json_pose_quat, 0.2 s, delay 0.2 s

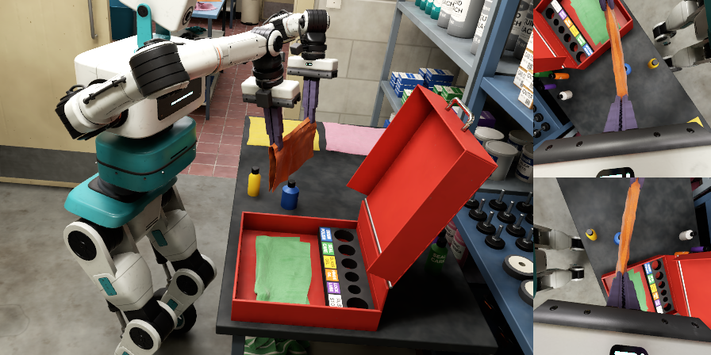R 410 14 247, 15 13 -98, 99 -8 14, 2. L 426 216 247, 13 -15 -98, -99 8 -14, 2. Base. Camera 768 -987 780, -30 81 -51, 91 40 9
{"right": {"position": [0.410, 0.014, 0.247], "rotation": [0.004, 0.726, 0.680, 0.101], "gripper": 0.002}, "left": {"position": [0.426, 0.216, 0.247], "rotation": [0.003, 0.670, -0.736, 0.098], "gripper": 0.002}, "base": [0.000, 0.000, 0.000]}

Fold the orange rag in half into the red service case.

{"right": {"position": [0.410, 0.015, 0.247], "rotation": [0.005, 0.727, 0.679, 0.100]}, "left": {"position": [0.426, 0.218, 0.247], "rotation": [0.003, 0.669, -0.736, 0.099], "gripper": 0.000}, "base": [0.000, 0.000, 0.001]}
